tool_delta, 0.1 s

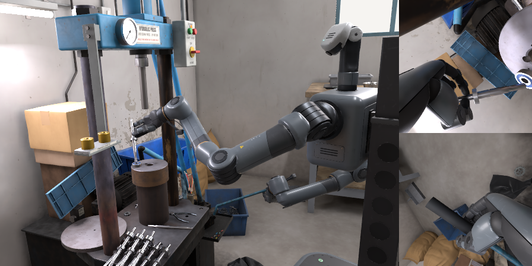R 322 655 1468, -18 0 98, 20 98 4, 17, tips 17 30 124, 25 64 125, 6 64 125, -14 64 121. L -277 300 1213, -84 30 -45, 36 -31 -88, 0, tips 17 -34 108, 25 -54 110, 6 -45 63, -14 -43 56. Base. Camera 1168, -1 24 97, 100 4 0

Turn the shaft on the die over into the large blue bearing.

R500500500500500500501t500500500i500500500m500500500r500500500 L505498500501501500501t502491496i499509494m500500500r500500500 B500500500
